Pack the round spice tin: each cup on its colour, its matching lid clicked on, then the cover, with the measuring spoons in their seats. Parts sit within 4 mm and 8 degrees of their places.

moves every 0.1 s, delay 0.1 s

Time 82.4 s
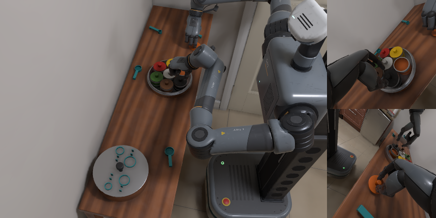C556 R542796548500600500473500404005t517531623i525560625m506544575r487540567e631731561 L520777484500600501587500450023t516482624i526429625m506457569r487459561e535739381

Rt500504499i499495498r500500499 L476489456500493500500t501501500m500500505r500500504e502494461
Rt501511497i499490496m500500497r500500497 L474495453500493499500r500500503e505496460
Rt502516495i499486494 L475499453499494499500
R500498499500499500500m500500497r500500497 L476498454499494500500
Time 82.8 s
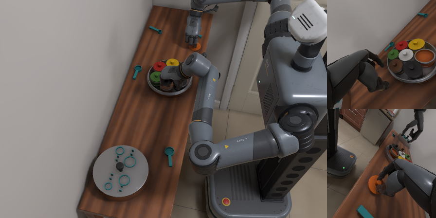C556 R542796548500600500473500404002t516532623i524558624m506544573r487540565e631731561 L510773465500600501591500459029t517486623i526423625m506457574r487460566e536736366

R498487495500497500500i499486494m500500497r500500497 L476499454500494500500
R495475487500495500500m500500497r500500497e494491502 L475498454500494500500
R490474472500492500500m500500497r500500497e488488503 L475498453499493500500
R486479460500489500500m500500497r500500497e481485505 L475498454500493500500
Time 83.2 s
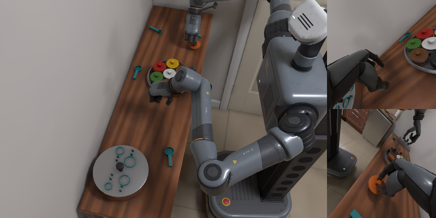C556 R541789544500600500478500402001t515533623i524557624m506544569r487540561e630730561 L499772445500600501595500468029t517485624i526423625m506457575r487460566e542735349

R484484454500489500500 L475499454500494500500e516495472
R484487453500489499500m500500497r500501498 L475500454500494500500e516493475
R484487456499489500500e468479501 L477498457500494500500e515491479
R486489460499490501500 L480499461499494500500
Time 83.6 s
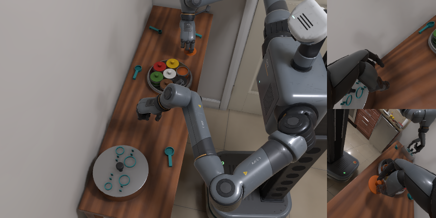C556 R534782525501600500495500400001t515533623i524557624m506544566r487541558e619721563 L489771425500600501597500477029t517485624i526423625m506457575r487460566e549732336

R487490463500491501500t505515496m500501498r500501499e471494499 L480498463499495500500
R487492465500492500500e472518500 L480499463500495500500
R486494464499492500500e472533500 L480499463500495500500
R488502470499493500500 L478498459500494500500
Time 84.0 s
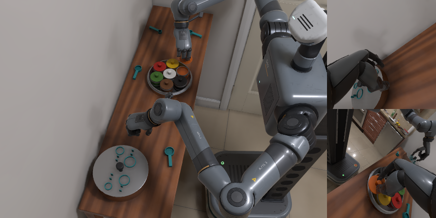C556 R528779509501600501509500400002t516533623i524558624m506545564r487542557e606720563 L480771408500600500599500484029t517485624i526423625m506457575r487460566e555730329

R492508478499494501500 L477498456500494500500
R496507488 L476500454500494500500
R499502496500499501500 L476498455500494500500
L480498462499495500500
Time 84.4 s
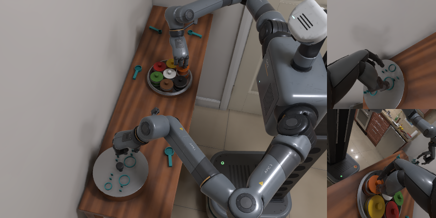C556 R525781500501600500516500401002t516533623i524558624m506545564r487542557e597730561 L469770389500600501600500493029t517485624i526423625m506457575r487460566e560728324

L485498472499496501500
L492499485500497501500e502496498
L498500495
hold
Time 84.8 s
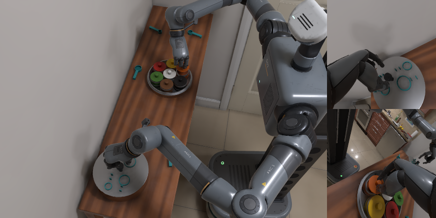C556 R525781500500600500516500401002t516533623i524558624m506545564r487542557e597730561 L464769379500600501600500499029t517485624i526423625m506457575r487460566e561726323

hold
L500500500
hold
R500502499
R500505497
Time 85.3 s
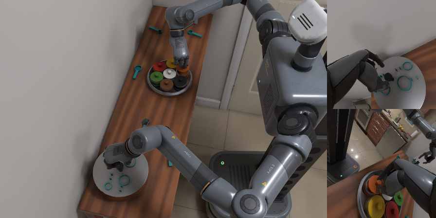C556 R525781500500600500516500401002t516533623i524558624m506545564r487542557e598730561 L464769379500600500600500499029t517485624i526423625m506457575r487460566e561726323

R500509497
R500513499
R500515500
R500514500
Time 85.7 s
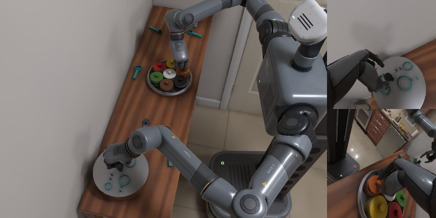C556 R525785500500600500516500401002t516533623i524558624m506545564r487542557e597732561 L464769379500600500600500499029t517485624i526423625m506457575r487460566e561726323

R501512500
R501513500
R500514500t502514495r500501499
R500515500
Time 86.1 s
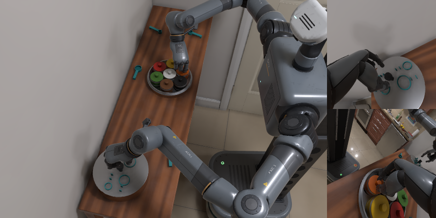C556 R525787499499600501516501401002t516532623i524557624m506545564r487542557e597734561 L465769378499600501600501499029t517485624i526423625m506457575r487460566e561726323

R500515501
hold
hold
Lt500501500i500498500m500500501
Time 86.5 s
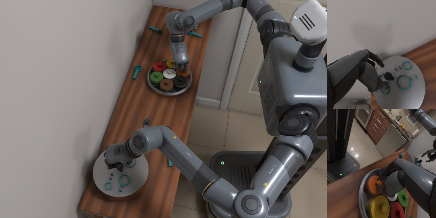C556 R525787499499600501516501401003t515532623i524556624m506545564r486543556e597734561 L465769378499600501600501499029t517485624i526423625m506457575r487460566e561726323

Lt500506501i501491502m500499512
Lt500516501i502483501m500485534
Lt500523499i502476499m500462545
Lt500521498i502483498m500442536
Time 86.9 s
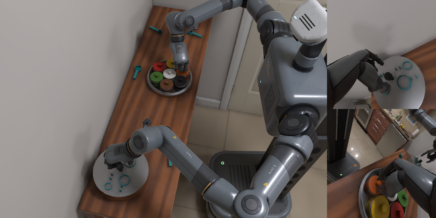C556 R526787499499600501516501401003t515532623i524556623m506545564r486543556e597734561 L465769378499600501600501499049t517496625i528409626m506451599r487460566e561726323

Li501489497m500456516
Lm500473502
Lm500488499
hold
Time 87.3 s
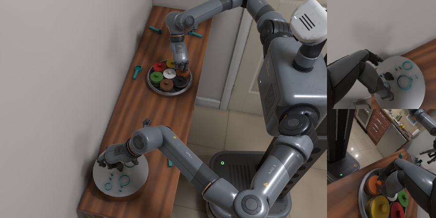C556 R526787499499600501516501401003t515532623i524556623m506545564r486543556e597734561 L465769378499600501600501499096t517512622i529397625m506398625r487460566e561726323

hold
hold
hold
hold
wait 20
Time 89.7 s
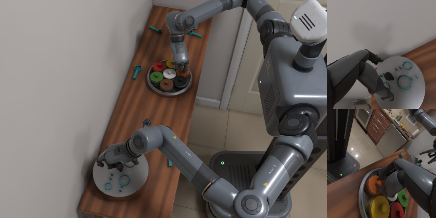C556 R526787499499600501516501401003t515532623i524556623m506545564r486543556e597734561 L465769378499600501600501499096t517512622i529397625m506393625r487460566e561726323

hold
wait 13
R500506501t502509498i499492498 L495510503499500499500t500489502i500503500m500504500
R500499500t500502500i500499500 L494519504499501499500t500483502i499508500m500510500
R500498500t500499500i500501500 L496520503t500482502i499510500m500511500
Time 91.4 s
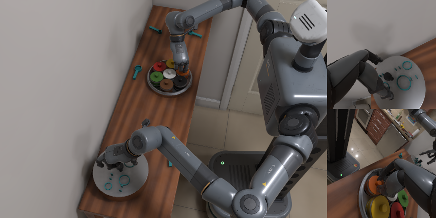C556 R526787499500600501516501401003t515531623i524556624m506545564r486543556e597734561 L464772379500600500600500499093t517507623i528400625m506395625r487460566e561727323

R500498500t500499500i500501500 L499516500t500486501i499508499m500511500
Rt500498500i500502500 L501510499t500488500i499508499m500512500
R501497500t500498500i500502500 L501505499t500487500i499510500m500512500
R500486500500501501500t501492500i501509500m500499503r500499503 Lt500488500i499511500m500512500
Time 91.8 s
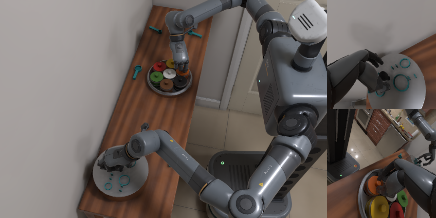C556 R526786499500600500516500401006t514529623i525559624m506545564r486543556e597733561 L463777379500600500600500498061t517489624i527412625m506411625r487460566e560730324

R498474503499503502500t502487500i502515500m500500506r500498506 Lt500490500i499512500m500512500
R489476515499507503500t502483501i502519501m500500506r500497507 Lt500492500i499511500m500512500
R478486529499510504500t501482501i502520501m500500506r500499506 L501500500t500491500i499512500m500512500
R472497536499512505500t501482500i502519500m500500505r500500504 Lt500504500i499513500m500513500
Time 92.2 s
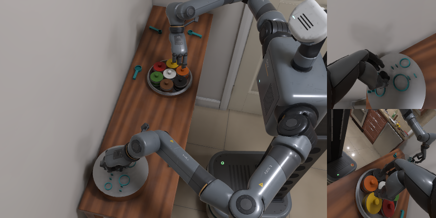C556 R522777504496600499509500400029t516515624i526576625m506545569r487540563e599729562 L463778379500600500600500498035t517478624i526426625m506426625r487460566e560730324

R470504539499512506500t501482500i502518500m500499504r500500503e504497501 L499501501i499513500m500513500
R470507539500512507500t500483498i501515500e501501500 Lt500496498i500501499m500500499
R471507538500512506500i501511499e498507499 Lt501481496i500503498m500502498r500500498
R471507537500512506500t500495499m500500501e497508499 Lt502471492i499507496m500506495r500500497
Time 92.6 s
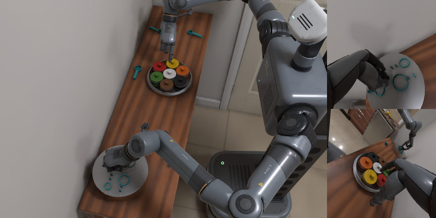C556 R509779521488599500490498400062t517493623i528599625m506544574r487540566e600728562 L463778379500600500600500498024t517477623i525437625m506435624r487460566e560730324

R471508538501512506500 Lt503468489i499512496m500512495r500500497
R471511537501512506500 Lt503473490i499513495r500500497
R472513535501512506500i500501500 Li499513496m500513495r500500497
R480517526501510505500 Lr500500497
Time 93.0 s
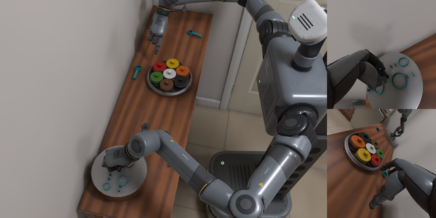C556 R496782537480598503473497404067t517489623i529602624m506544575r487540566e597733561 L463778379500600500600500498018t517470623i525437624m506435624r487460562e560730324

R489519515502507504500 L500498501r500500497
R495512506502504503500 L503487507r500500497
R499504501 L506476515
L510474529
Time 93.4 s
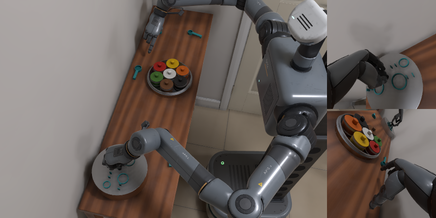C556 R491788543475597507464497407068t517489623i529603624m506544575r487540566e596737560 L464775381500600500600500498018t516470623i525437624m506434624r487460559e560730324

L515480542m500514494r500499499e487495511
L517486548e484499515
L517490548e482500518
L517492548r500499499
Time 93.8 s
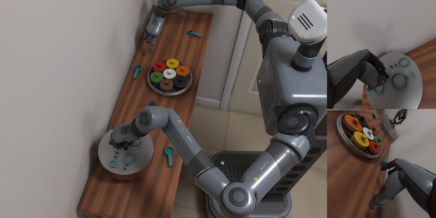C556 R491788543475597507464497407068t517489623i529603624m506544575r487540566e597737560 L470768399500600500600500498018t516470623i525437624m506434624r487459558e555728328

L517492547
L517492547
L518492548
L518492548e481497530
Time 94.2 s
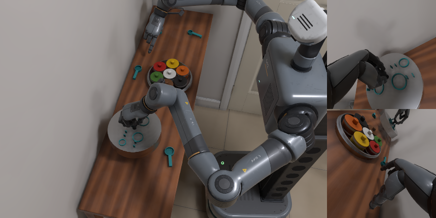C556 R491788543475597507464497407068t517489623i529603624m506544575r487540566e597737560 L477765420501600500600499498018t516470623i525437624m506434624r487458557e547729338

L517492547
L517491547
L518492547
L518492547
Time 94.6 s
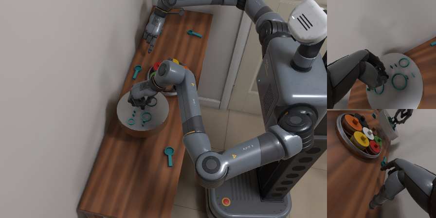C556 R491788543475597507464497407068t517489623i529603624m506544575r487540566e597737560 L485762441501600500600499498018t516470623i525437624m506434624r487458557e539729353

L517492547
L517492547500500501500e491492541
L517492548e494492542
L517491547e496492545
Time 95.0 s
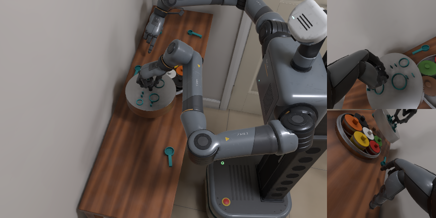C556 R491788543475597507464498407068t517489623i529603624m506544575r487540566e597737560 L492759462501600499600499498018t516470623i525437624m506434624r487458557e534727370

L518492547e499491545
L518493547e503493543
L517495546e505486543
L514504536e505485533
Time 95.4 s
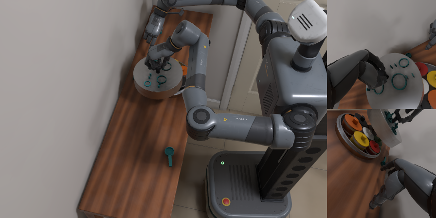C556 R491788543475597507464497407068t517489623i529603624m506544575r487540566e597737560 L500757483501600499600499498018t516470623i525437624m506434624r487458557e534724390

L509510524e504493522
L505508511t505475491r500499500e502500511
Le500500503
hold
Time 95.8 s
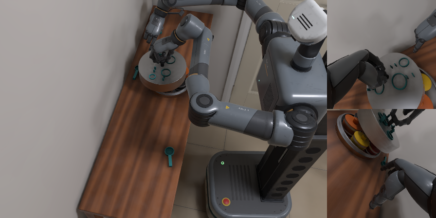C556 R491789543475597507464497407068t517489623i529603624m506544575r487540566e597737560 L503760492501600499600499498018t517470623i525437624m506435624r486458557e536720401

hold
hold
hold
L517502511500501500500
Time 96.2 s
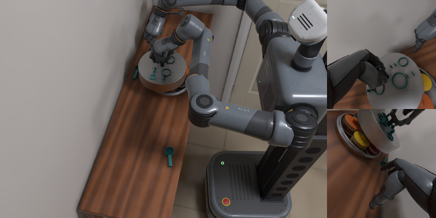C556 R491789543475597507464497407068t517489623i529603624m506544575r487540566e597737560 L503760492501600500600499498018t518470623i525437624m506435624r486457557e536720400

L531506520500502500500
L525510516
L509512506
L501515500t502474490i499514495
